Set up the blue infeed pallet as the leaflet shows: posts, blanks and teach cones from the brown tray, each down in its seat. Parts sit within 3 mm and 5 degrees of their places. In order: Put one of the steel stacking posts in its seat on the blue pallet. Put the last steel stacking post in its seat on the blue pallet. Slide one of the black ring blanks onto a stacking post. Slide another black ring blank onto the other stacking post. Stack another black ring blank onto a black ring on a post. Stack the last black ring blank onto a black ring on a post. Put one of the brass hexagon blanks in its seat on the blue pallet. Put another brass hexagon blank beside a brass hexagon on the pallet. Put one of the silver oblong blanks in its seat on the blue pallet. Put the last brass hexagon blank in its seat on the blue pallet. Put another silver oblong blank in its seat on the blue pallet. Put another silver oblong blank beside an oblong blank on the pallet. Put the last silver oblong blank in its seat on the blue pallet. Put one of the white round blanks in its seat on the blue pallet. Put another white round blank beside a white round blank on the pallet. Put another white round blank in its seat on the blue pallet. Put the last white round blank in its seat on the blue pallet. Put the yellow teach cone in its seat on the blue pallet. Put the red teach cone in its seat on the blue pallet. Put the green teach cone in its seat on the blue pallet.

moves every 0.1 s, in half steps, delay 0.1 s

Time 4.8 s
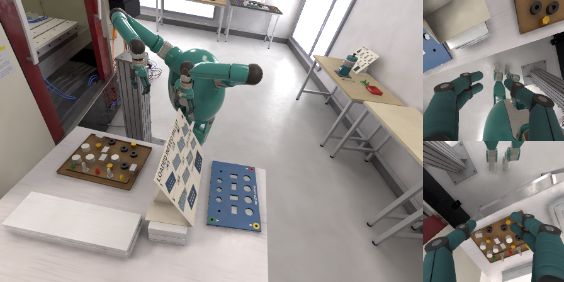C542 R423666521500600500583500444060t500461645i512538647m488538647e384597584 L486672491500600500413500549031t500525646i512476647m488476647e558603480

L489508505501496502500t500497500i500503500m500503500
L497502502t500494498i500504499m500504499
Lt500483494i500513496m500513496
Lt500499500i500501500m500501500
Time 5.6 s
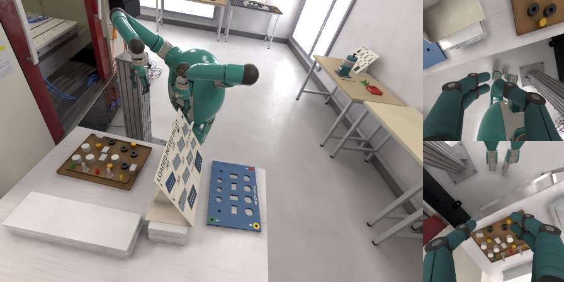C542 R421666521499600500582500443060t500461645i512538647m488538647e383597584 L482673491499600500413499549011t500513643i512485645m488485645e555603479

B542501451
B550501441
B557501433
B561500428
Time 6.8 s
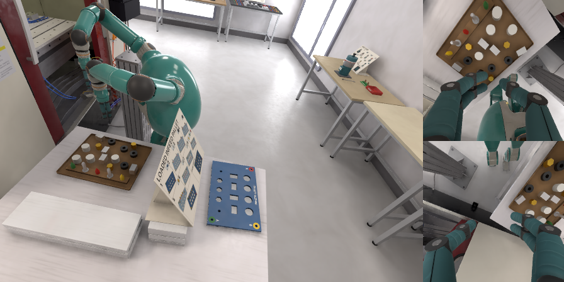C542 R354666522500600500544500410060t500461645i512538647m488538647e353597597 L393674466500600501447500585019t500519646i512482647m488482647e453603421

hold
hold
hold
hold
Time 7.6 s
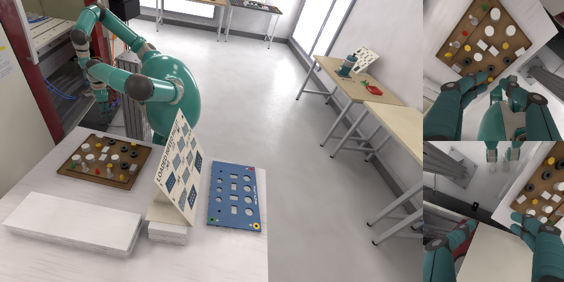C542 R355666523500600500544500410060t500461645i512538647m488538647e352597597 L393673467500600500447500585019t500519646i512482647m488482647e450603421

L487522475500492500500
L476538458500488500500
L468550442500484500500
L463558431500478500500
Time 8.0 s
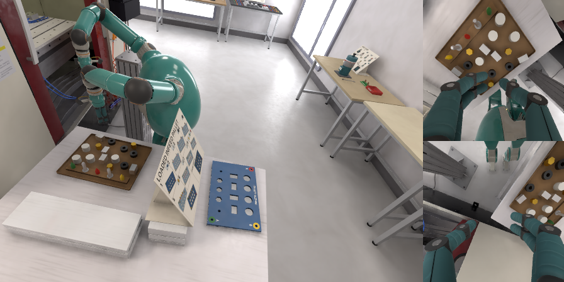C542 R355666523500600500544500410060t500461645i512538647m488538647e352597597 L389679460500600501442500581019t500519646i512482647m488482647e450606419

L461560428500478500500
L462562429498478501500
L461564428498478501500e482524495
L460562429498478501500
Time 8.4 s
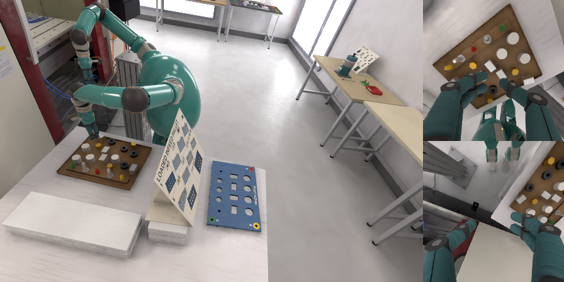C542 R355666523500600500544500410060t500461645i512538647m488538647e352597597 L381693445501600501429500570019t500519646i512482647m488482647e447613416

L461562430498478501500
L468570438498480501500
L473570451499484503500
L484558470
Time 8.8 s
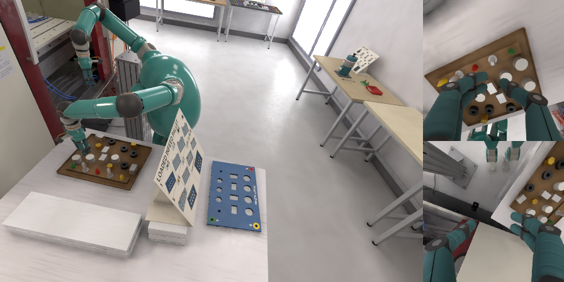C542 R355666523500600500544500410060t500461645i512538647m488538647e352597597 L373709429500600500418500558019t500519646i512482647m488482647e440622415

L491540486498496501500
L498518497
L500506500500500500500
hold
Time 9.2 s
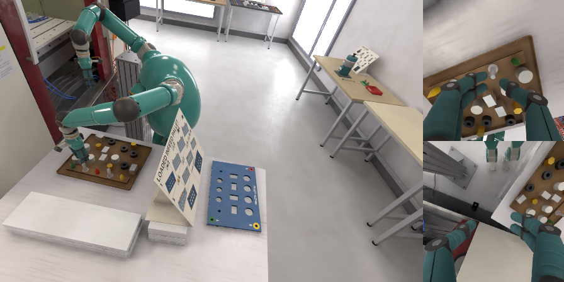C542 R355666523500600500544500410060t500461645i512538647m488538647e352597597 L372714427500600500417500556019t500519646i512482647m488482647e438625415

hold
hold
L500514504
L501534509
L503556508
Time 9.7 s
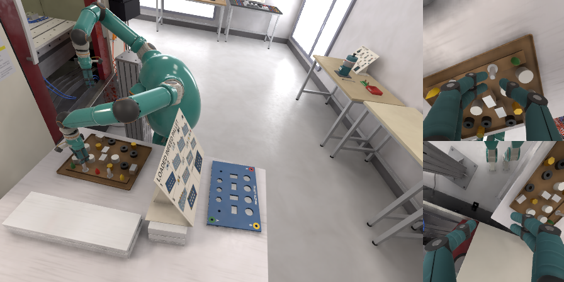C542 R355666523500600500544500410060t500461645i512538647m488538647e352597597 L372716428500600500417500556019t500519646i512482647m488482647e438626415

L502566503t500496500i500505500m500505500e482526502
L500558500t500495500
L500544500t500495500i500506500m500506500
L500524500t500499499i500502499m500502499
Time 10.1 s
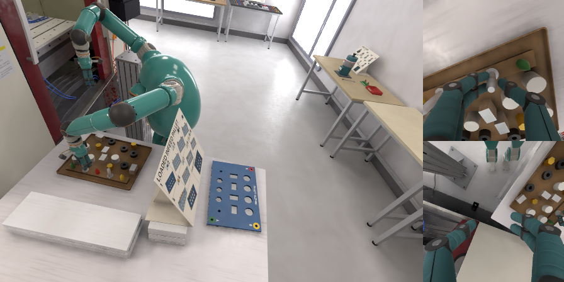C542 R355666523500600500544500410060t500461645i512538647m488538647e352597597 L372729429500600500417500556012t500515646i512485647m488486647e434631416

Lt500496498i500504498m500503498
L500500500t500493497i500506498m500505498
L500500500501500502500t500496499i500503499m500502499
Lt500496499i500504499m500503500
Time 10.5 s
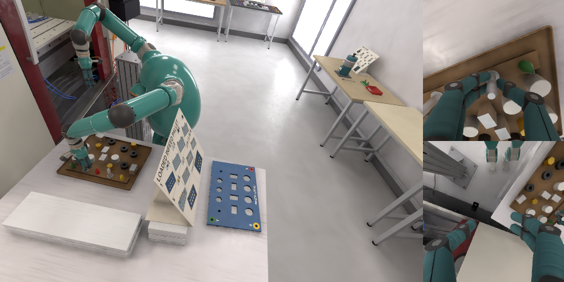C542 R355666523500600500544500410060t500461645i512538647m488538647e352597597 L372731429500600500417500556007t500512644i512488646m488489646e434633416

Lt500495498i500505498m500503499
hold
Lt500494498i500506498m500505499
L500498500
L500486500i500506498
L500466500t500493497m500504498
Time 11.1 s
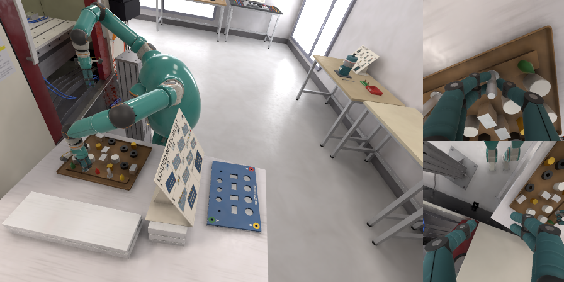C542 R355666523500600500544500410060t500461645i512538647m488538647e352597597 L372731429500600500417500556006t500512645i512488646m488490646e434633415

L500438500
L498414501499500498500
L500398500t500493497i500507498m500505498
L501392497t500492496i500508497m500506497e525448506
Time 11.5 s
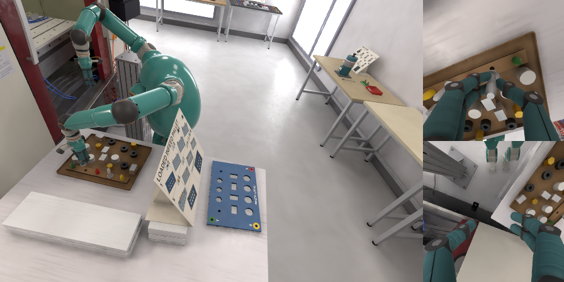C542 R355666523500600500544500410060t500461645i512538647m488538647e352597597 L372716429500600500417500556006t500512644i512488646m488490646e437627415

L500394496t500490496i500509497m500507497
L500394496500498500500
L501394494t500491496
L500392493
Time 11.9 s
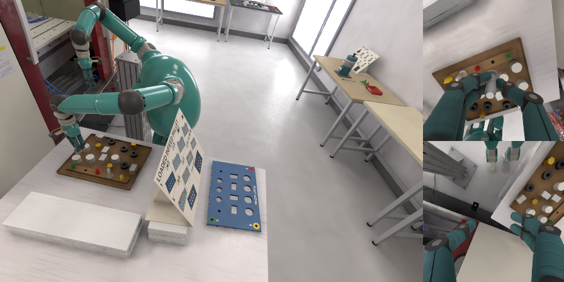C542 R355666523500600500544500410060t500461645i512538647m488538647e352597597 L372693428500600500417500556005t500511644i512489646m488490646e443617416

L500392493499498498500e509462514
L498392494e508460516
L498394494e503464517
L500394493
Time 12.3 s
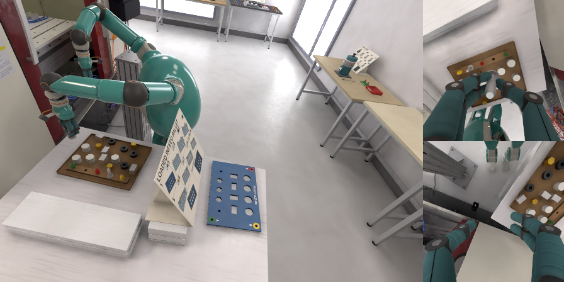C542 R355666523500600500544500410060t500461645i512538647m488538647e352597597 L372669426500600500416500555005t500511644i512489646m488490646e446609419

L500394493500498500500
L500392496
L500394496
L498396494499498498500
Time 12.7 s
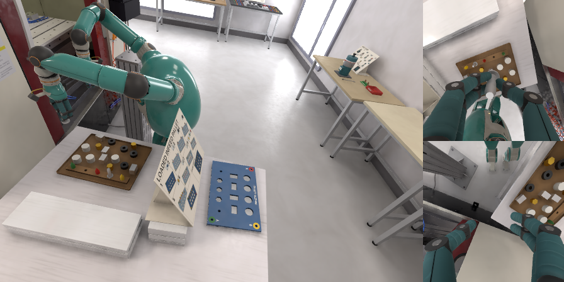C542 R355666523500600500544500410060t500461645i512538647m488538647e352597597 L373646425500600500416500554005t500511644i512489646m488490646e446603422

L500398493e478464536
L500402496e480462539
L501426497e480476529
L501454497e484486520
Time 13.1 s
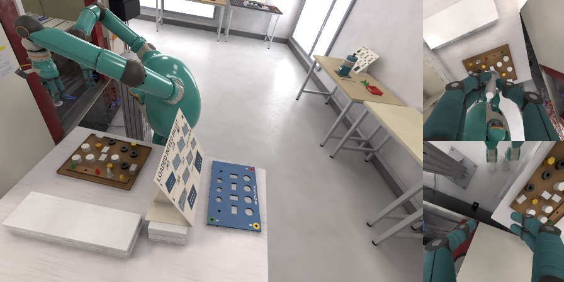C542 R355666523499600500544500410060t500461645i512538647m488538647e352597597 L373625424500600500415500553005t500511644i512489646m488490646e442595429

L500482496
hold
L500500500
hold
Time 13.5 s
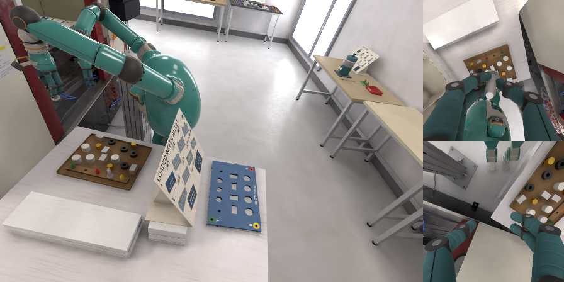C542 R355666523500600500544500410060t500461645i512538647m488538647e352597597 L373621423500600500415500553005t500511644i512489646m488490646e439593432

B500500501
B498501506
B496503515
B493505527
B490507539
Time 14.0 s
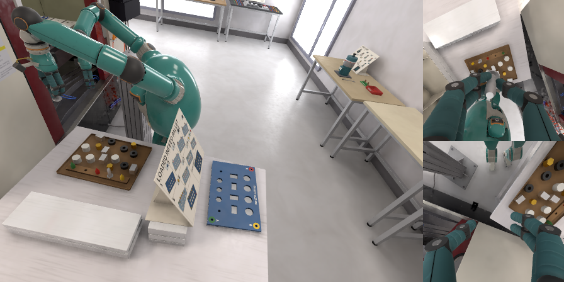C542 R356666521500600500546500411060t500461645i512538647m488538647e352597595 L375621422501600500414501551005t500511644i512489646m488490646e442594431

B487509549
B485511556
B483512564
B481512571
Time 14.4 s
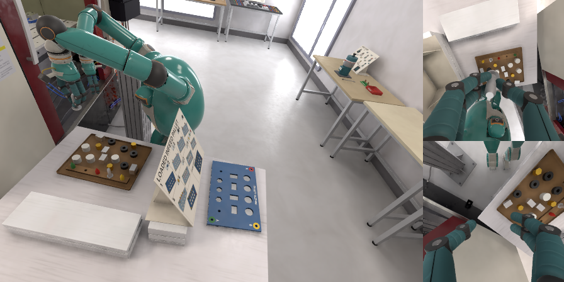C542 R366666507500600500558500418060t500461645i512538647m488538647e352597580 L400621412500600500408500539005t500511644i512489646m488490646e465594430

B480513575
B479514578
B479514578
B480513578
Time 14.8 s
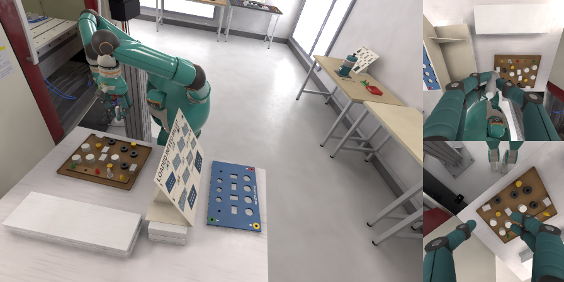C542 R387666488500600500574500433060t500461645i512538647m488538647e357597556 L441621402500600500402500517005t500511644i512489646m488490646e500594435

B481513575
B481513572
B482512566
B484510559
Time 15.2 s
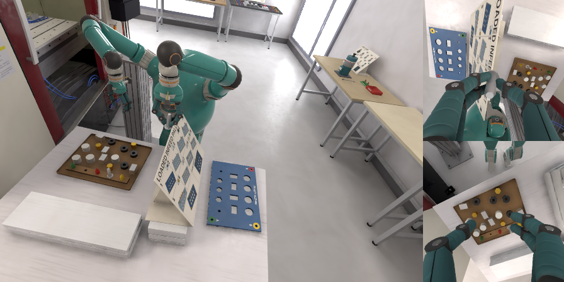C542 R412666473500600500588501452060t500461645i512538647m488538647e368597533 L484621402500600500400500495005t500511644i512489646m488490646e534594448

B487509549
B490507540
Li500509496 B493505530
B496504519
